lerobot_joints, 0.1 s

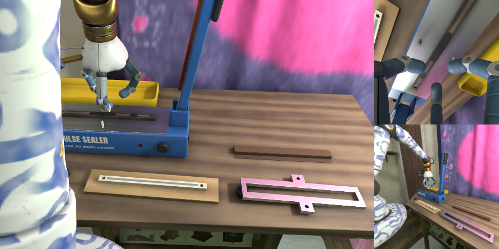R joints -1 19 13 105 -6 56 7, 487 87 117, 1 0 -100, 99 16 1, 36, tips 0 -26 133, 23 13 133, -22 13 132. Torso joints 447. Base. Camera -34 -162 527, 75 12 -65, 18 -98 3
{"j1.pos": -0.9, "j2.pos": 19.5, "j3.pos": 13.1, "j4.pos": 104.9, "j5.pos": -5.6, "j6.pos": 55.6, "j7.pos": 7.4, "grip.pos": 25, "thumb_x.pos": 0.0, "thumb_y.pos": -26.2, "thumb_z.pos": 132.9, "index_x.pos": 22.6, "index_y.pos": 12.5, "index_z.pos": 132.5, "middle_x.pos": -22.2, "middle_y.pos": 12.6, "middle_z.pos": 132.2, "t1.pos": 447.2, "forward.pos": 0.0, "left.pos": 0.0, "turn_left.pos": 0.0}

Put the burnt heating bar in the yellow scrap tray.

{"j1.pos": -1.1, "j2.pos": 21.1, "j3.pos": 12.8, "j4.pos": 106.3, "j5.pos": -6.1, "j6.pos": 52.6, "j7.pos": 7.7, "grip.pos": 25, "thumb_x.pos": 0.0, "thumb_y.pos": -26.6, "thumb_z.pos": 132.3, "index_x.pos": 22.9, "index_y.pos": 12.6, "index_z.pos": 132.7, "middle_x.pos": -22.4, "middle_y.pos": 12.7, "middle_z.pos": 132.3, "t1.pos": 447.2, "forward.pos": -0.1, "left.pos": 0.0, "turn_left.pos": 0.0}
